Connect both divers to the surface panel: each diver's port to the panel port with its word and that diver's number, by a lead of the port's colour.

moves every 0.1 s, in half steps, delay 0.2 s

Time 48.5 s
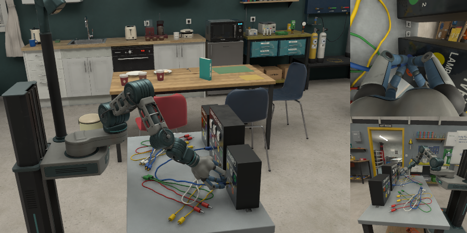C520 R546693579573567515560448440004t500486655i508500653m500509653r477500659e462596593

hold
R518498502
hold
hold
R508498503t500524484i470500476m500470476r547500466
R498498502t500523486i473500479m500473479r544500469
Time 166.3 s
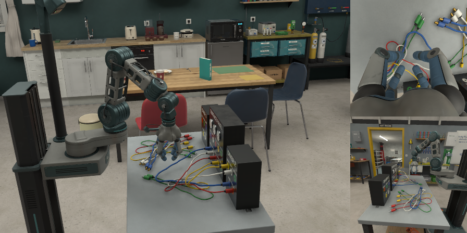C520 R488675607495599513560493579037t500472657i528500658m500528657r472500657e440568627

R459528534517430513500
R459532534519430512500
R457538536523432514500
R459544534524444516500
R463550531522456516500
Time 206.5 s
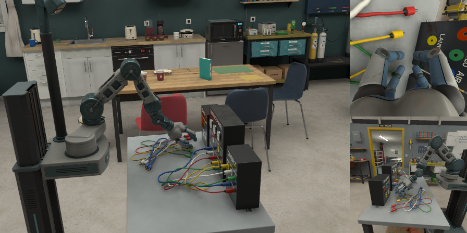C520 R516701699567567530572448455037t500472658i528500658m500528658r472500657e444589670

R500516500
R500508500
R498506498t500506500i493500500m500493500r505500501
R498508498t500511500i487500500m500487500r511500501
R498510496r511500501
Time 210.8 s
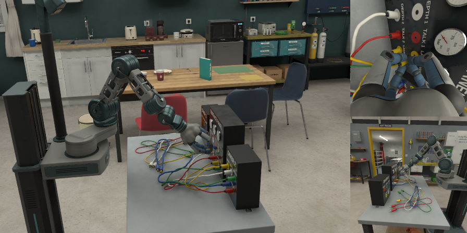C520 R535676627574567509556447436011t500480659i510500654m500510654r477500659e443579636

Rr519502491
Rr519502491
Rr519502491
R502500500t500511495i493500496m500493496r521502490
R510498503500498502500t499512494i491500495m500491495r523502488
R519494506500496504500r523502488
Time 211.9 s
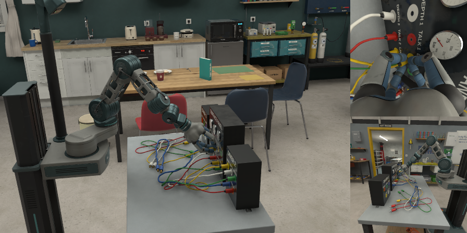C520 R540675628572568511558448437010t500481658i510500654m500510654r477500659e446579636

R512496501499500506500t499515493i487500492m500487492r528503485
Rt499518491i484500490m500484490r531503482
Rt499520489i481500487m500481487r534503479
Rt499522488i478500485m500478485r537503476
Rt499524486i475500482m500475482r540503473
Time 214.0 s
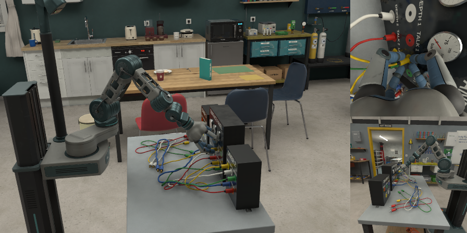C520 R541675629570571511560450437022t500474657i519500655m500515653r471500658e447579637

R467488495501502492500t500505500i497500501m500502503r505500500
R457508492501502490500t500506500i495500500m500496500r506500500
R457522494501502490500t500506500i495500500m500494500
R472538497t500505500i495500500r505500500
R488544497t500506500i495500500m500495500r506500500
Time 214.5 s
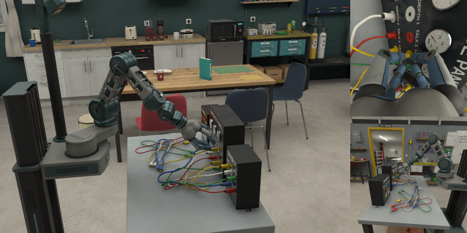C520 R536671627574567510556447436027t500477658i521500658m500523658r476500658e441576637

R500538498t500506500i495500500m500494500r506500500
R504526500t500506500i495500500m500494500r506500500
R506514499t500505500i495500500m500494500r506500500
R508506499t500504501i494500500m500494500r506500500
R508502499t500505500i494500499m500494499r507500499
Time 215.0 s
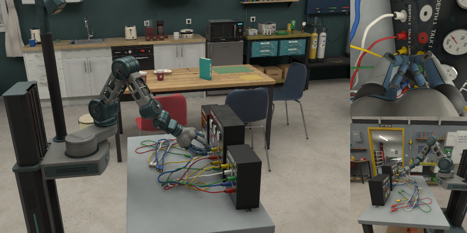C520 R531680627576564510554446436006t500489657i513500658m500514658r485500658e444580633

R512502501t500500499i492500499m500493499r509500498
R518498502i491500498m500492499r510500498
R522494502500498500500i491500498m500492498r506500497
R528494503500494500500t500503499i494500497m500495498r507500497
R535494505500492498500t500515492i476500485m500477485r525500485
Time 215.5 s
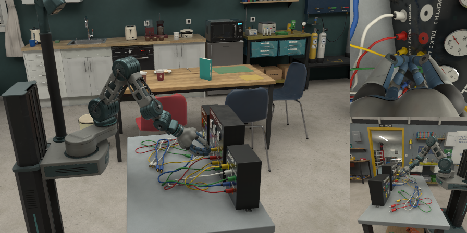C520 R532680627576564510554446435002t500489659i511500660m500510659r487500660e445580633

R541492504500488496500t500527483i460500468m500462469r541500469
R545490504500486496500t500534474i451500453m500452454r550500453
R545488506499496494500
R545488508499510492500
R537494515499524494500i452500454
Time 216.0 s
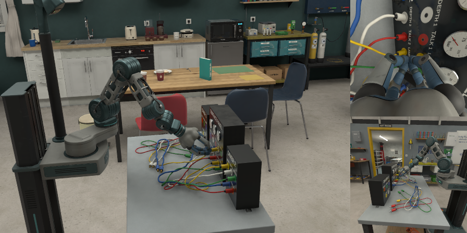C520 R533680627573566515560448439001t500489658i510500659m500509659r489500660e447581631

R537496515499530494500
R539500513499516494500
R539502507499498494500
R536502503500486496500e515516485
R532500503500486496500
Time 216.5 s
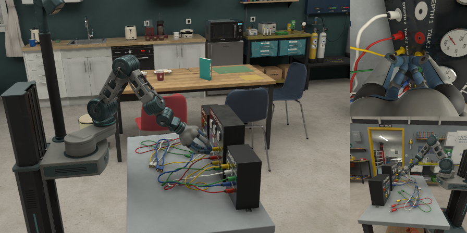C520 R534679628575566504550447431000t500490657i509500659m500509659r489500659e445579638

hold
R533500505500496496500
hold
hold
R518500502t500531477i453500456m500454456r548500455
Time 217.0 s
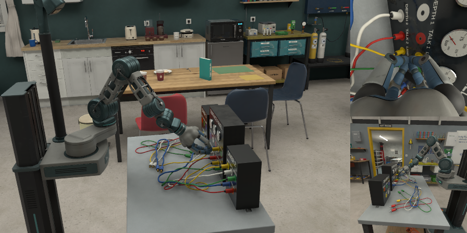C520 R534679627575566510555447436000t500490657i509500659m500509659r489500659e446580635

R506500499t500521484i465500470m500466470r536500469
R498500500500500496500t500499496i493500491m500494491r508500490
R494498501t500484500i515500498m500516498r486500497
R488492499t500481502i519500499m500520500r482500499
R480482496500500502500t500479504i520500501m500520502r481500501
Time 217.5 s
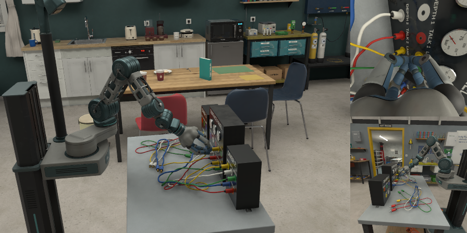C520 R533679627576565510555446436000t500490656i510500658m500509657r489500658e445580634

R470474501499500514500t500490501i511500501m500511501r490500501
R463468511498498526500t500499501i503500501m500503501r497500501
R451466540497496536500t500503500r501500500
R444468571496494541500
R450480597495490533500m500499500r501500500
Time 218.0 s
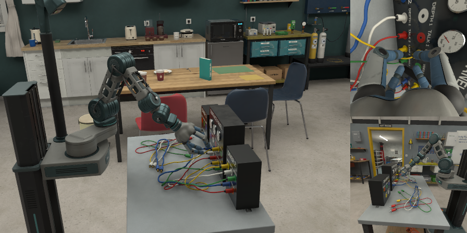C520 R527674628570571510560451437041t500469657i529500657m500529657r471500657e438575638

R464492610496486522500
R474504615497484512500
R478512616499482506500
R482520616498482502500
R488524614500482500500
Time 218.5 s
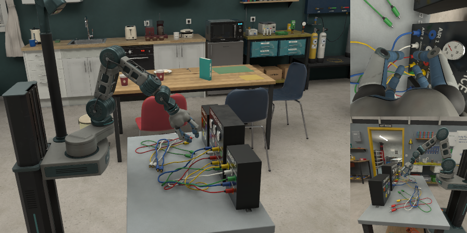C520 R515671652549586513576465445037t500472658i528500658m500528658r472500657e427570653

R490528613502482498500
R492534613501482494500
R494542611503484490500e514528545
R495548607505486488500e518534547
R494552591507490485500e526532540
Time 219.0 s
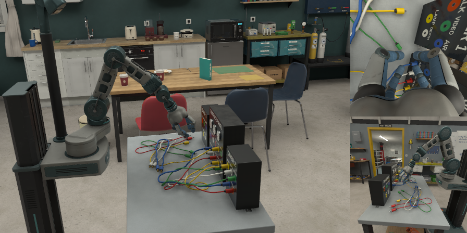C520 R512677683547586521583464458037t500472658i528500658m500528658r472500657e429573662

R498556570507492485500e533536535
R500554546507496485500
R498544526507498487500
R499528510505500491500
R502512500504500496500
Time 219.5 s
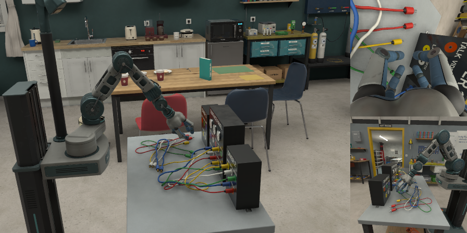C520 R511691705555578529582456464037t500472658i528500658m500528658r472500657e435582673

hold
hold
hold
hold
R497502514503502492500
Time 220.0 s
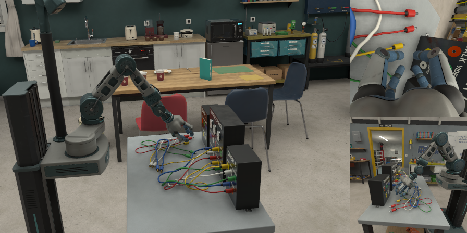C520 R511695706558575531580454463037t500472658i528500658m500528658r472500657e438584674

R495508529507504485500
R491526535508504481500
R495538531510504481500
R498540518
R497534508
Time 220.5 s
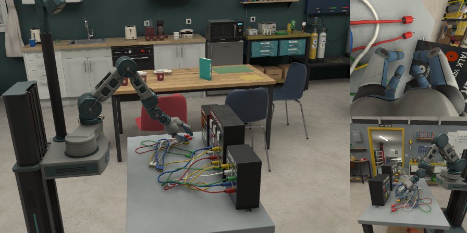C520 R510698712566567533574447459037t500472658i528500658m500528658r472500657e438588677

R498524502
R500516500
R500510500
Rt500506500i493500500m500493500r506500500
R498506498500500500500t500512500i487500500m500487500r511500500
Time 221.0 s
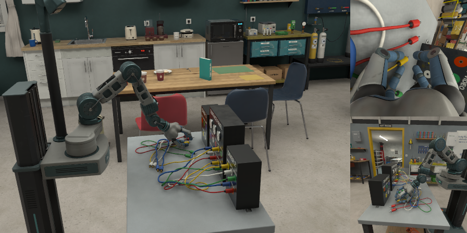C520 R510705714568565534572446457037t500472657i528500658m500528658r472500657e442595681

R496508496r511500500
R496506496t500502498i496500497m500496497r504500498
R498508498t500505495i494500494m500494494r510500494
R498510500t500510493i488500491m500488491r517500490
Rt500518492i480500489m500480489r525500487
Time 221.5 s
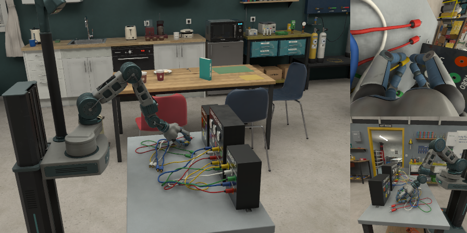C520 R510706713569564534572446457020t500478658i517500657m500517657r478500658e442596681

R498508500i484500492m500484492r524500488
Ri488500495m500488495
hold
hold
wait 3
R498494500499500506500t500518492i486500491m500486491r525500487
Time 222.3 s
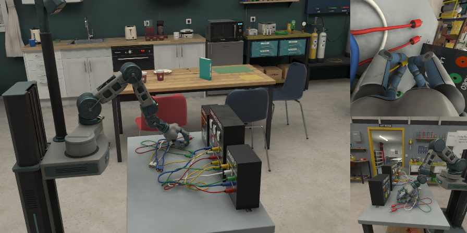C520 R510706713569564534572446457011t500480657i510500653m500509653r479500657e443597681

R498478500495500510500r526500486
R498456500491502517500t500516492i489500493m500489493r523500488
R494442501488504523500t500511495i496500498m500496498r516500493
R488430503487512529500t500510496i497500499m500497499r515500494
R486428503487522531500t500511495i494500497m500495497r517500492
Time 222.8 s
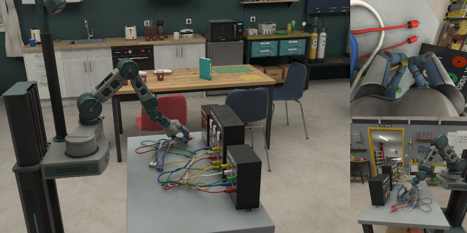C520 R509700713563572531577451459010t500480657i510500653m500509653r478500657e439591681

R499454506495538516500t500513494i491500495m500492495r521500490
R521490510502546496500t500515493i489500493m500489493r523500488
R543516514504536478500t500516492i487500492m500487492r526500486
R557522513505518465500t500518491i485500491m500485491r528500485
R553520509505506465500i485500491
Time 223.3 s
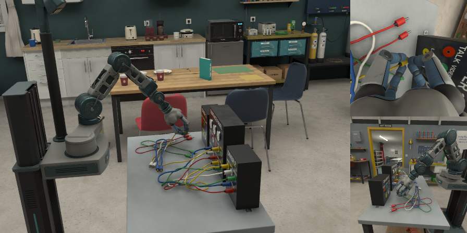C520 R510690715559580511568458440011t500480657i510500653m500510653r478500658e429584685

R541514506504502472500
R529506505501500484500
R522502502t500515492i489500493m500489493r524500487
R518500500t500513494i491500495m500491495r522500489
R510500501t500508497i498500499m500498499r514500494
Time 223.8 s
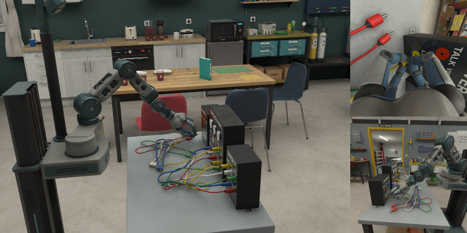C520 R522694717576565510554446436010t500480657i509500653m500509653r478500658e433594692

Rm500499499
Rm500498499
Rt500509496
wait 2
R510498503502502496500t500513494i492500495m500491495r521500490
R520498504502504496500t500515492i488500493m500488493r524500487
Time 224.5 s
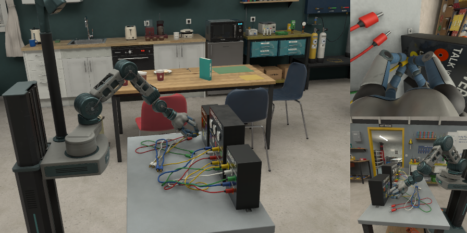C520 R524694717576565510554446436012t500479658i511500654m500511654r478500658e435595692

R520500504t500516492r525500487
R514500501m500489493
R512498501t500515493
R510498501
R510498501498500504500
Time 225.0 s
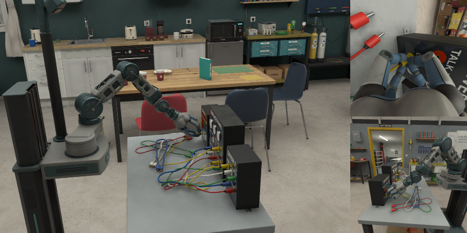C520 R528694717577563509552445435010t500480657i510500653m500509653r478500658e437597693

R512496501499500506500t500516492i487500492m500487492r527500485e501502494
Rt500519490i482500488m500483488r531500481
Rt500522488i479500485m500479485r535500477
Rt500525486i475500482m500476482r539500474
Rt500527483i472500478m500473478r542500469
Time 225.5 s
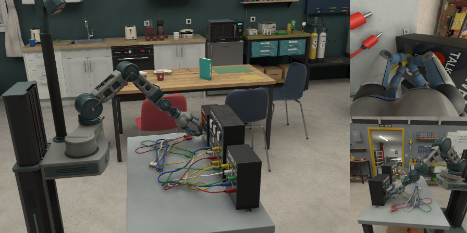C520 R529693718575566508554446435010t500480657i509500653m500509653r478500658e437597692

Rt500531480i468500473m500468473r546500464
R510498499500494504500t500531479i467500471m500467471r547500462
R514496499501492508500
R516496503501504506500r547500461
R512498505500516500500
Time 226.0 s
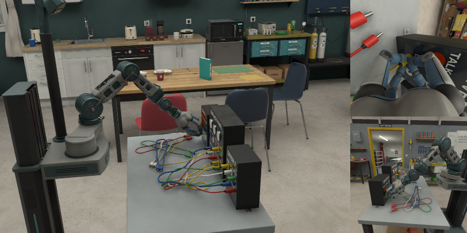C520 R529693718574567509556447436008t500481657i508500652m500508652r479500658e438597692

R508500503501510490500
R506504499502496482500t500523486i474500479m500474479r539501473
R504502498503494488500t500508496i490500494m500491494r515500493
R502500498502498500500t500499500i501500500m500501500r499500500
Rt500497500i503500500m500503500r497500500
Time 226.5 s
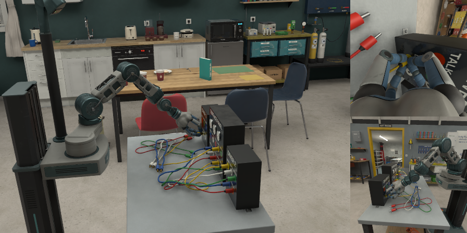C520 R530694718576564508553446435008t500481656i509500652m500508652r478500658e437598693

R500500500t500496500i504500500m500504500r496500500
R500498500t500494500i510500502m500510502r497500499
R498492498t500494501i511500503m500511503r497500499
R494484497t500497501i511500503m500511504r499500499
R490476497500498500500t500503500i502500503m500502503r505500499
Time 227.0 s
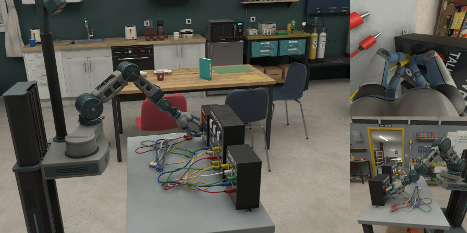C520 R530693718575565508553447434019t500476657i514500654m500514653r473500658e438597692

R480480496t500505500i501500502m500500502r505500500
R465490495500498498500t500505500
R457506496t500504500i497500500m500496500r504500500
R459522494500498498500t500505500i496500500m500496500r505500500
R475536494t500505500m500496500r505500500
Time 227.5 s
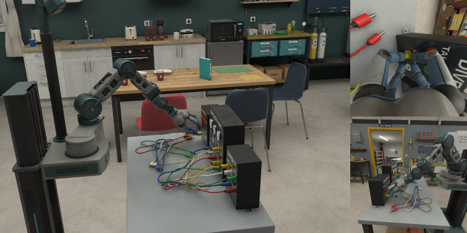C520 R525689717576565510554446435025t500477657i521500657m500521657r476500657e433593691

R490542499t500504500i496500500m500496500r505500500
R500536500t500505500i496500500m500496500r505500500
R504524500t500505500m500496500r505500500
R506512501t500505500i496500500m500496500r505500500
R506504501t500505500i496500500m500496500r505500500
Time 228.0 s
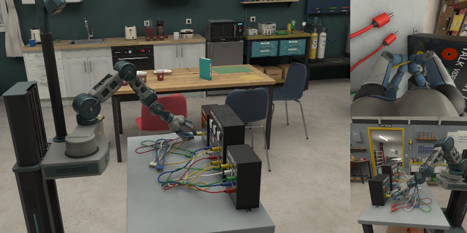C520 R520698716576564510554446436011t500485657i515500657m500515657r483500657e433596693

R506500501t500505500m500496500r505500500
R510498501t500506500i496500500m500495500r506500500
R516496501t500503499i495500500m500499500r507500499
R522492500t500501499i494500500r508500499
R530490499500496498500i493500499m500500499r509500498
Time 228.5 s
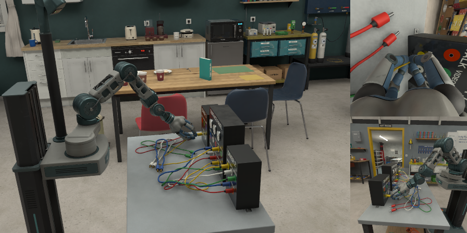C520 R520699716576564510554446436004t500489659i513500658m500512658r487500659e434598694

R536488497500492498500t500510495i489500494m500489495r514500493
R541488490502488498500t500523487i471500480m500471481r531500478
R545488490502486496500t500533476i458500463m500457464r545500459
R540490493502498498500t500535474i454500458m500454459r547500455
R540488497502514496500i455500458m500455459r546500456
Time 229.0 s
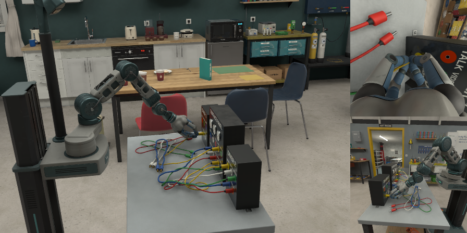C520 R522697716574565516560446440002t500490658i511500658m500511657r490500659e437596691

R538490501502528496500t500533474
R538492503501532494500
R540494499
R540498493501500494500
R537498491502490496500
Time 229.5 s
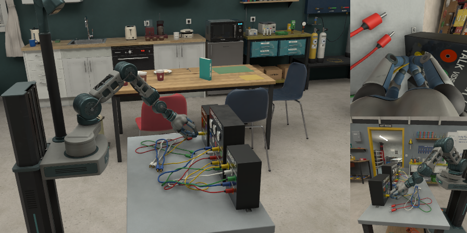C520 R523697717575566506552447433001t500491657i510500657m500511657r491500658e435598694

R533496491502490496500
R534496493502494496500
hold
R532496495
hold
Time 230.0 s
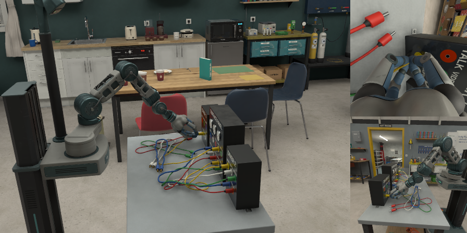C520 R523697716575566511556447436001t500491657i510500657m500511657r491500658e436597692

R530496495t500533475i456500460m500456461r545500457
R518498498t500522483i467500473m500467474r533500471
R506500499t500500495i494500492m500494493r506500491
R500500500t500484500i515500500m500514500r484500499
R496496498t500481501i518500501m500518502r480500500
R488488497t500482502i520500503m500520503r479500501
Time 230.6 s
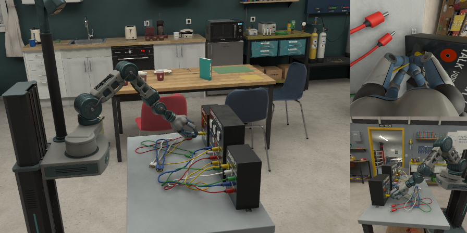C520 R522697716576565510555446436004t500489655i512500655m500512655r490500656e436597693

R476482496498500502500t500492501i512500502m500510502r489500501
R467474493497500514500t500499500i503500500m500503500r497500500
R459468486495502529500i499500500m500499500r501500500
R443460471494508541500t500501500i498500500r502500500
R428458456496516547500
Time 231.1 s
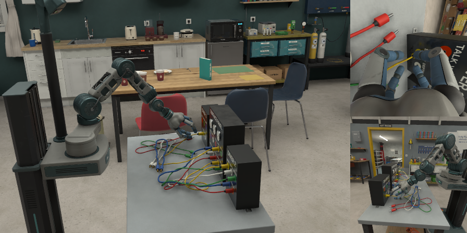C520 R517693715571569509558449436039t500471657i530500657m500529657r470500657e432592691

R423462445500532546500m500499500
R428470436504546542500
R434478436505556534500
R438484435506562528500
R440488437504568522500e477492488
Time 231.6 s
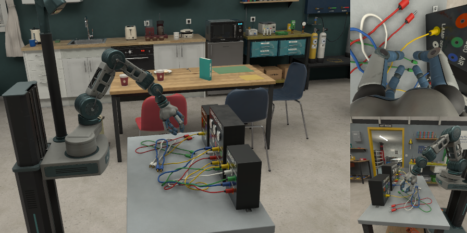C520 R497684702542591496554471421037t500472657i528500657m500528657r472500657e422578682

R444490439501570516500
R445494441497570512500
R448498438495572508500
R450502438492572505500
R451504440490572501500
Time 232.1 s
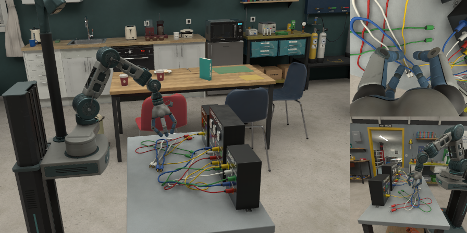C520 R482682686520596479502479402037t500472657i528500657m500528657r472500657e417576679

R451506440486570497500
R453510440482568496500
R453516440479566494500
R454524440475564492500
R457532444471552493500
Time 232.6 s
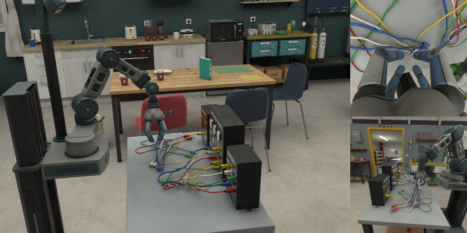C520 R468683669502592461443469424037t500472657i528500657m500528657r472500657e416576679

R464538451471540495500
R475542464476522498500
R486542479480508502500
R493528491488502503500
R498512498
